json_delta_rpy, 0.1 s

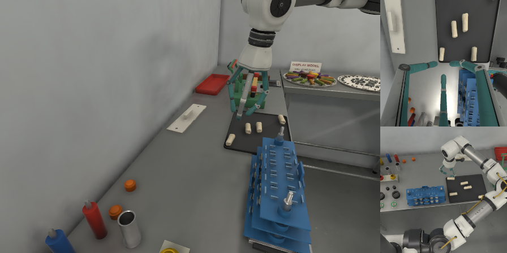R 564 -289 138, 13 -6 -99, -88 45 -14, 38, tips 0 -25 200, 22 13 200, -22 13 200. Base. Camera 488 263 414, 35 -78 -52, -92 -40 -2

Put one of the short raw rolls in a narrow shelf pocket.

{"arm": {"position": {"x": 3.4, "y": -4.1, "z": -9.6}, "rotation": {"roll": -0.1, "pitch": 0.0, "yaw": 4.1}}}
